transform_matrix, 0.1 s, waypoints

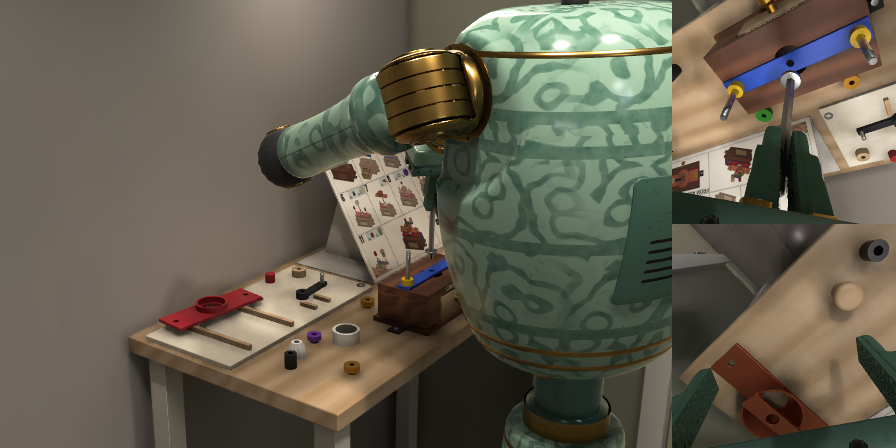R 446 -332 111, 1 -1 -100, 14 99 0, 106. L 364 -20 203, 33 -10 -94, 30 95 1, 7. Base. Camera -888 939 697, 81 -49 -32, -52 -85 0
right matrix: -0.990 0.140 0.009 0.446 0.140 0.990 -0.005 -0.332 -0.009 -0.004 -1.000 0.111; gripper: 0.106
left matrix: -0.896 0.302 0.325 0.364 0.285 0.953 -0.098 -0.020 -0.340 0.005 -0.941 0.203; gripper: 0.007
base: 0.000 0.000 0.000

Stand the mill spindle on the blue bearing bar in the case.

right matrix: -0.990 0.139 0.006 0.446 0.139 0.990 -0.002 -0.332 -0.006 -0.001 -1.000 0.111
left matrix: -0.893 0.310 0.325 0.364 0.294 0.951 -0.100 -0.023 -0.340 0.006 -0.940 0.195; gripper: 0.000
